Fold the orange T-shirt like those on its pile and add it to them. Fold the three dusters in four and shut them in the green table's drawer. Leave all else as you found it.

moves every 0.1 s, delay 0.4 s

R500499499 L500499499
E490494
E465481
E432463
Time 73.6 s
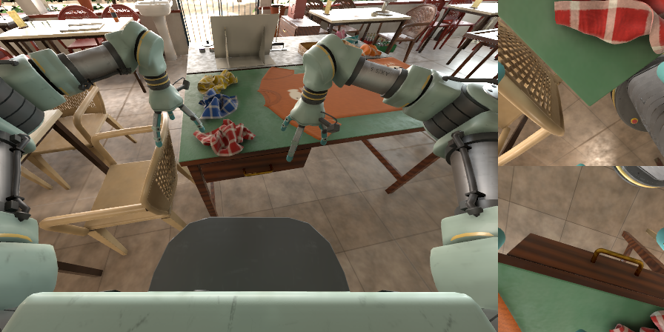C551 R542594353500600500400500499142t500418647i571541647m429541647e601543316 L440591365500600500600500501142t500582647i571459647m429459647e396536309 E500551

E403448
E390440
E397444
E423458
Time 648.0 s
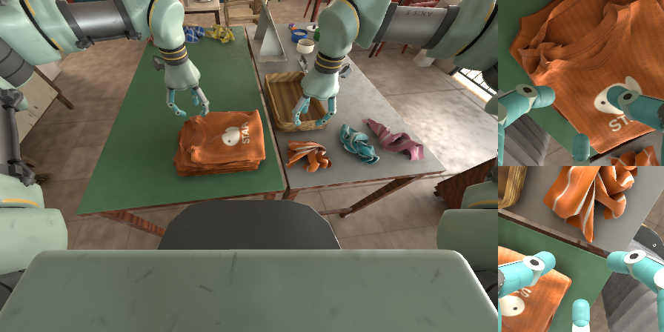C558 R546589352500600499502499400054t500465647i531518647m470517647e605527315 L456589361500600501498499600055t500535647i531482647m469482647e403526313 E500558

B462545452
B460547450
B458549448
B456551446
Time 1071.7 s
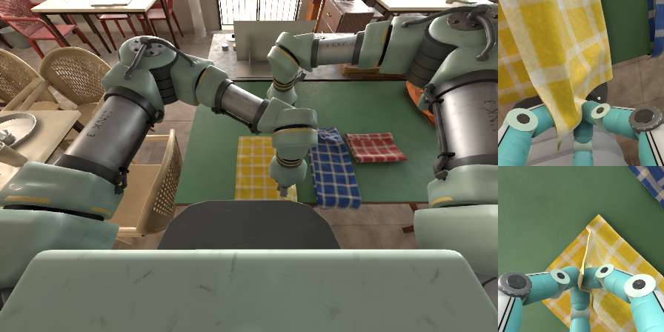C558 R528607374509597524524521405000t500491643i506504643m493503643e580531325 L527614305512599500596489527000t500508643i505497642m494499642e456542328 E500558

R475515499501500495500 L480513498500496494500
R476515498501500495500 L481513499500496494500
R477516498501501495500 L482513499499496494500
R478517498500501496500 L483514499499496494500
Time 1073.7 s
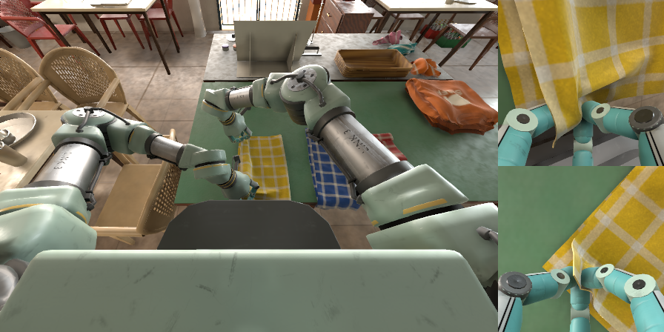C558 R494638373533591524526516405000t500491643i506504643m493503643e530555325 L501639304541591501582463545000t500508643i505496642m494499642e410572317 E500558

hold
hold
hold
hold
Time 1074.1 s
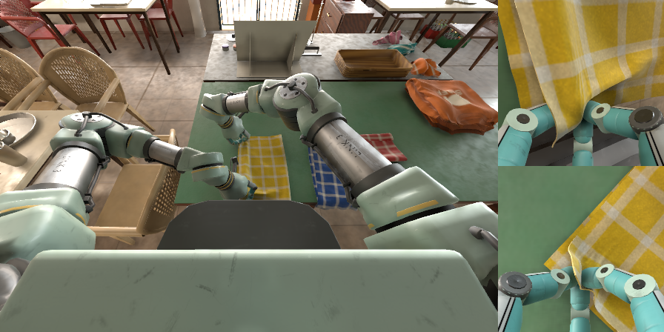C558 R493640373533591525526516405000t500491643i506504643m493503643e529556325 L501640304541591501581463546000t500508643i505496642m494499642e409573316 E500558

R503499498 L502499499
R504499498 L503499499
hold
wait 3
R500498499500500501500 L500499498500501502500
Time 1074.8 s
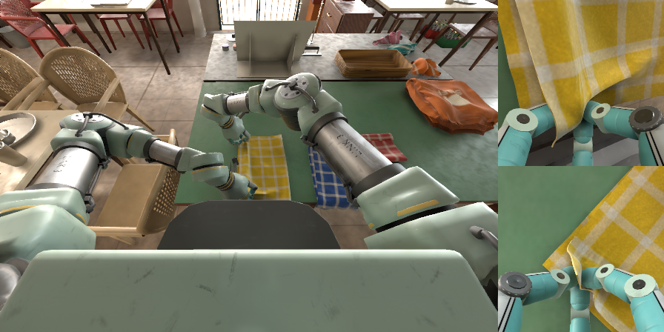C558 R494640373533591525526516405000t500491643i506504643m493503643e529556325 L501640304541591501581463546000t500508643i505496642m494499642e410573316 E500558

R500498499499500502500t500522485i473484475m528485476 L500499497500502503500t500479486i475515478m525512479
R499498499499499504500t500519488i476485479m525486480 L499499497501503505500t500482489i478513482m522510483
R499499499499499506500t500518489i477486481m524487482 L498499496501504507500t500484490i480512484m520509485
R498499499499499507500t500513493i483490488m518491488 L497499496502504508500t500489494i486509490m514506491
R498498500499500508500t500500499i498499498m503499498 L497498496502504509500t500501500i500501499m501498500
R497498500499499508500t500491503i510505503m492506503 L496499496501504509500t500510503i511495504m490492505
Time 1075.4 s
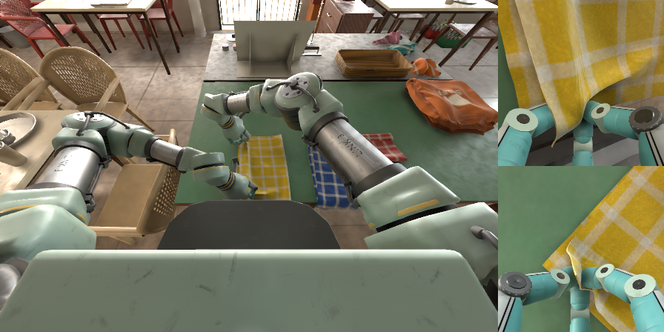C558 R494640373533591525526516405000t500491643i506504643m493503643e530556325 L501640304540592501582464545000t500508643i505496642m494499642e411573317 E500558

R497498500500499508500t500490503i511506503m491507503 L496498497501504509500t500510503i511494504m489491505
R497499500500499508500t500488503i514508504m487509504 L495499498501504510500t500512503i513493503m486488505
R497499500499499509500t500494501i507504502m493504502 L496499498501505511500t500505501i506497501m493495502
R497499500499499510500 L495499498501505512500t500503500i503498500
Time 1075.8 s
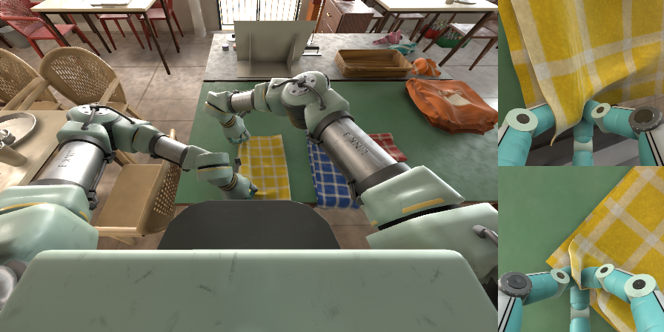C558 R493640373526594523525517405001t500490644i506504643m492503643e533556326 L500640303533595501586470541000t500509644i506496643m494499642e415570319 E500558

R497499500499499510500t500499500 L495499498501504513500t500502500i501499500
R497499500499499510500 L494498499501504513500m499500499
R497498500499499510500i501501500m499501500 L494499499500504514500
R497498501499499511500 L493498499500504514500e526481508
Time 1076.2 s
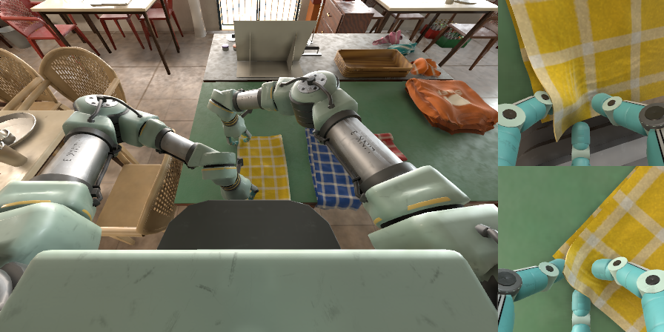C558 R491640374517596523525518405027t500478647i519511647m481511647e538556327 L498640303522597500591479536027t500521647i519489647m481489647e420566322 E500558

R496498501499499510500 L492499498500504513500
R494499502499499508500 L490499498500503510500
R492499501 L488499498
R489499502500500502500 L485499498
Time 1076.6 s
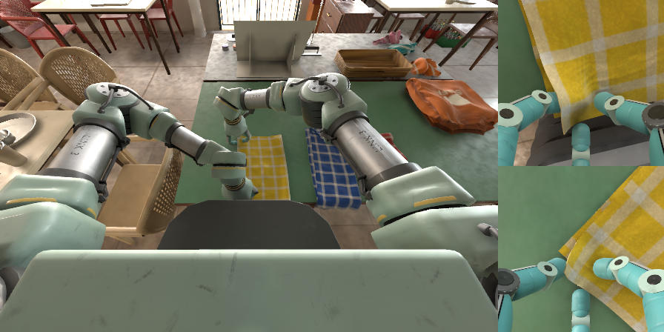C558 R489640374506597522524520405028t500477647i519511647m481511647e543558328 L495640302508600500594492532029t500523647i519489647m481489647e428561325 E500558

R487498502 L483499498
R485498502 L482499498
R486498502 L481500498
R488498502 L481500497
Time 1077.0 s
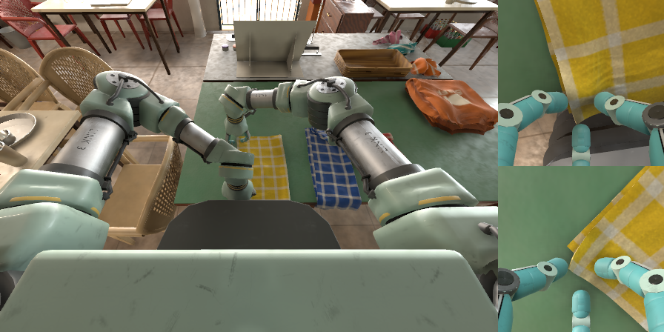C558 R487641375497598520523520405030t500477647i520512647m480512647e546560328 L491640302496600500596504528029t500523647i519488647m480489646e434556327 E500558

R489498502 L482499498
R492498501 L484498498
R495497500t500498500i501500500m499500500 L486496499t500502500i502499500m499499500
R498490498 L488490499
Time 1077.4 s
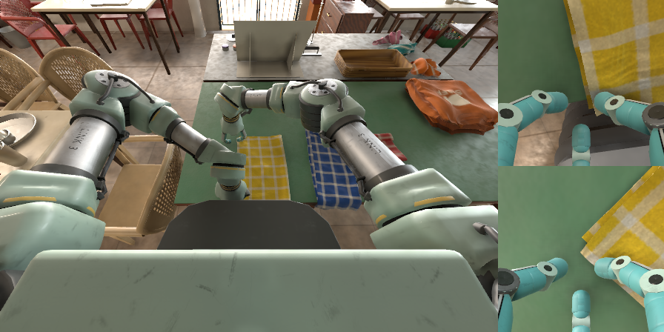C558 R482641376496598520523521405030t500477647i520512647m480512647e540561327 L485641302495600499596505528029t500523647i519488647m480489646e427556326 E500558

R500481497t500498500i502501500m498501500 L490481499t500502500i502499500m498499501
R501469494 L491470499m498499500
R502462493t500499500 L492463499t500501500i502499500
R502462493t500499500 L494463499
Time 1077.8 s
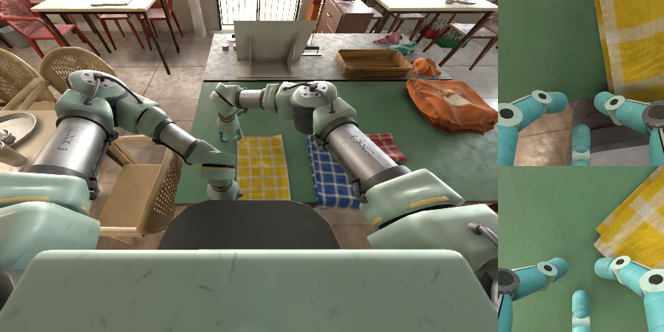C558 R480640377496598520522521405030t500477647i520512647m480512647e538561327 L480640301496600499596504528030t500523647i520488647m480489646e423555325 E500558

R501468493 L496469499i501500500
R501479495 L498480500
hold
hold
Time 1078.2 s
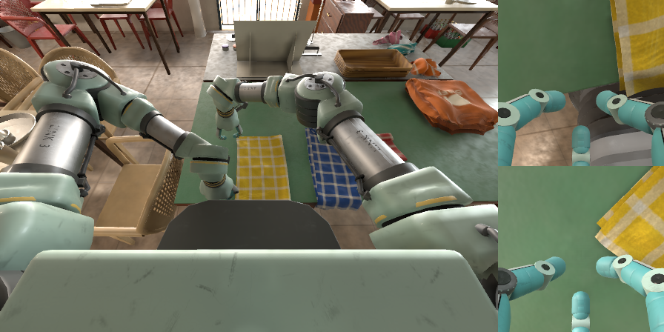C558 R479633376496598521522521405034t500475647i522513647m478513647e540556328 L477633301496600500596504528034t500525647i522487647m478487647e419549323 E500558

L501498499
hold
hold
B498500500
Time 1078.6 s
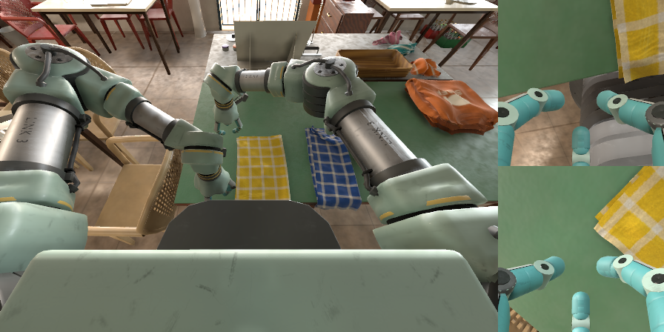C558 R479625375496598521522521405035t500474647i522513647m478513647e541550328 L476625302495600500596504528035t500526647i523487647m478487646e416542323 E500558

B491499500
R501498498 B481497500
B471496501
B462495501
B453494501
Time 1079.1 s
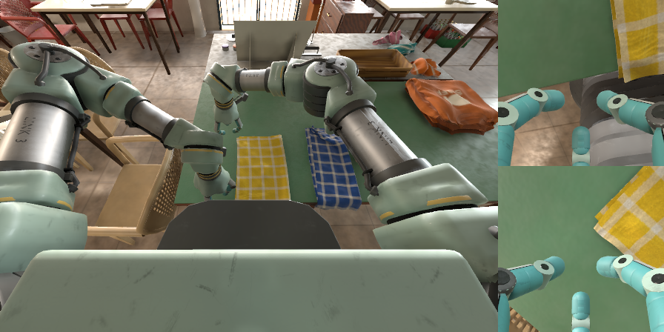C558 R479625374496598520522521405035t500474647i522513647m478513647e542550327 L476625301495600499596505528035t500526647i523487647m478487646e416542321 E500558

B446492501
B440492501
B436491501
B432491501
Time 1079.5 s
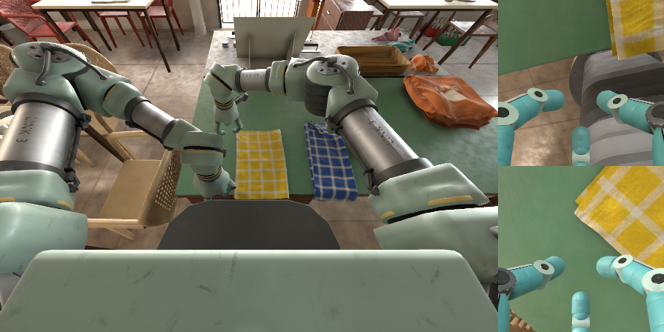C558 R479625373496598520522521405035t500474647i522513647m478513647e542549327 L476625300495600499596505528035t500526647i523487647m478487646e417542321 E500558

B430490502
B430491502
B431491501
B434491501
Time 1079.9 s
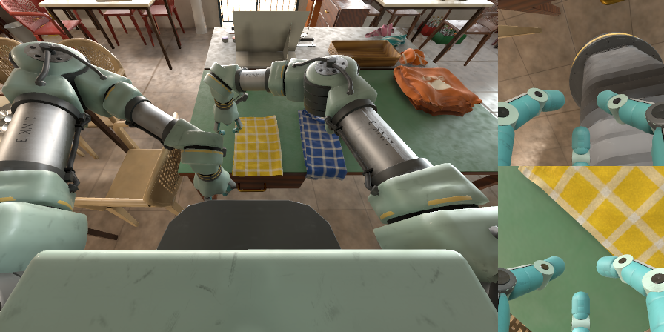C558 R479625374496598521522521405035t500474647i522513647m478513647e542549324 L476625301495600499596505528035t500526647i523487647m478487646e417542318 E500558

B438491501
B444492502
B450493501
B458494501
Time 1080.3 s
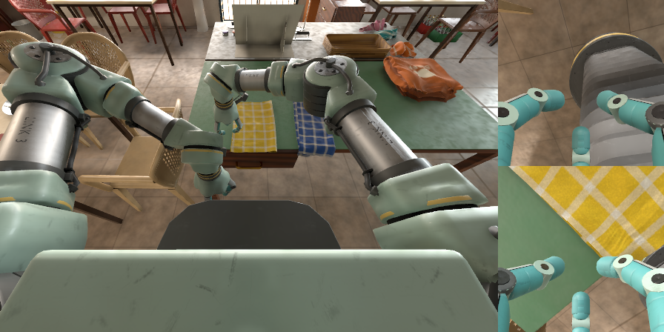C558 R479625375496598521522521405035t500474647i522513647m478513647e542550325 L476625302495600500596505528035t500526647i523487647m478487646e417542319 E500558

B467496500
B476497501
B486498500
hold
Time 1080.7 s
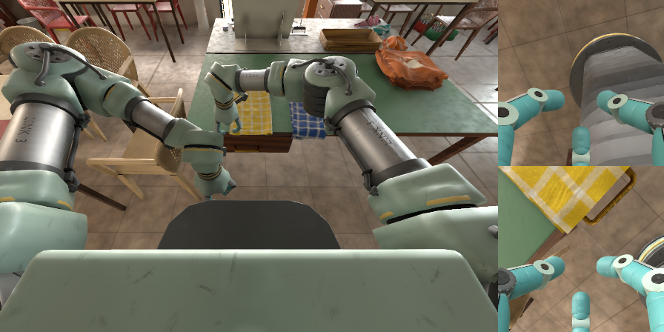C558 R479625375496598521522521405035t500474647i522513647m478513647e541550329 L475625302495600500596505528035t500526647i523487647m478487646e416542323 E500558

hold
hold
hold
hold
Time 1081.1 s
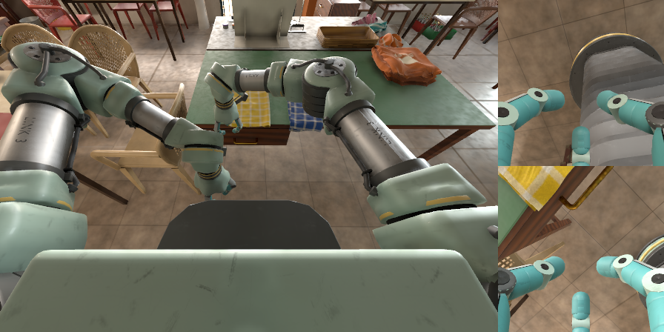C558 R479625375496598521522521405035t500474647i522513647m478513647e541550330 L476625303495600500596505528035t500526647i523487647m478487646e416542324 E500558

hold
hold
hold
hold
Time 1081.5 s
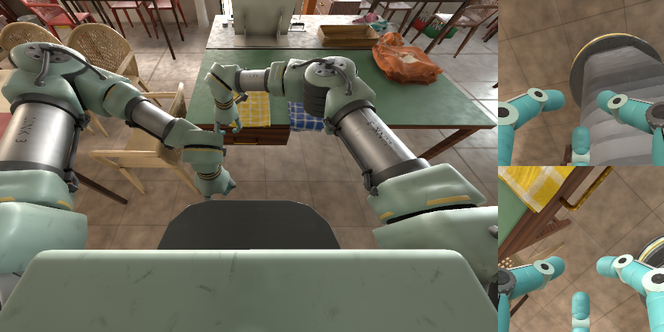C558 R479625374496598520522521405035t500474647i522513647m478513647e541550328 L476625302495600499596505528035t500526647i523487647m478487646e416542322 E500558

hold
hold
hold
R503500498501503501500 L497497499500501499500t500501500
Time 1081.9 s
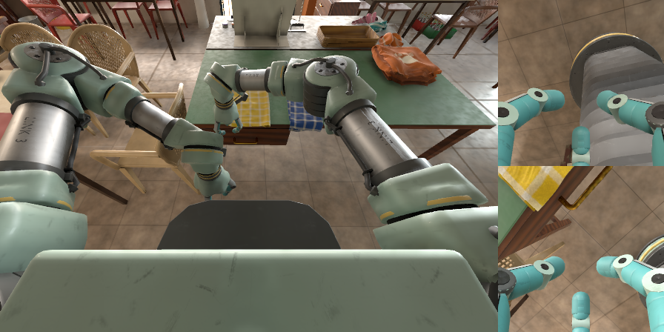C558 R479625375496598521522521405035t500474647i522513647m478513647e541550329 L476625302495600500596505528035t500526647i523487647m478487646e416542323 E500558

R505503497502507502500t500499500i501501500m499501500 L493494499500501498500t500502500i501499500m499499500
R508507496503512503500 L487491500500502497500
R510510495504516504500 L482488501501502496500m498499500
R512512495505519505500 L479487502501503495500
